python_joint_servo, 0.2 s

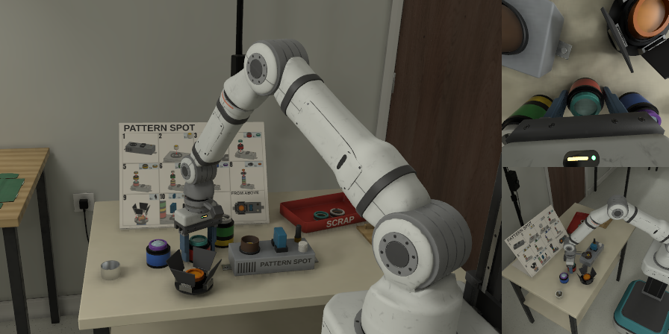R joints 63 52 91 0 37 0, 325 -528 18, 0 0 -100, 89 45 0, 66. Torso joints 531. Base. Camera 478 619 666, -22 -91 -34, -97 22 4
arm.servo_j([1.105, 0.914, 1.588, -0.001, 0.637, 0.003])
arm.gripper.move(0.066)
torso.move(0.531)
base.move(0.000, 0.000, 0.000)

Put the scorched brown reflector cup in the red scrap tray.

arm.servo_j([1.105, 0.864, 1.599, -0.001, 0.676, 0.020])
